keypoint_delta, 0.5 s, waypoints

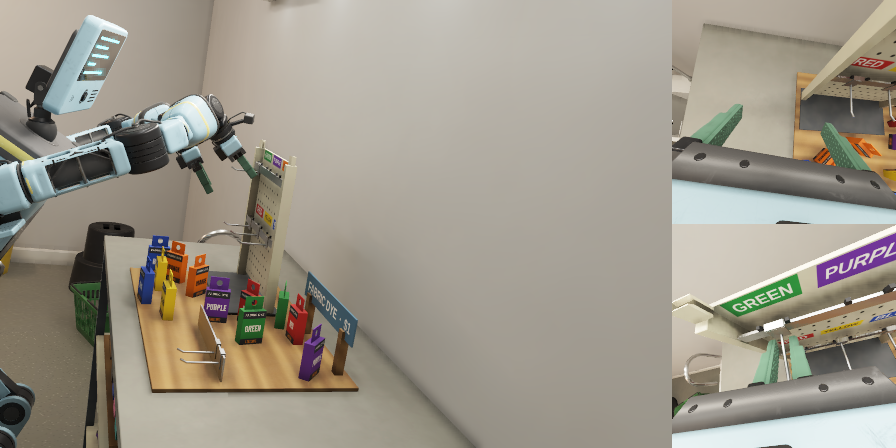R -194 250 1782, 62 70 35, 34 16 -93, 16. L -325 328 1898, 55 83 13, 23 0 -97, 110. Base. Camera 1420, 3 19 98, 98 -17 0

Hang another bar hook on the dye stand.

R482475463496501504500504493 L500500499 B500500500
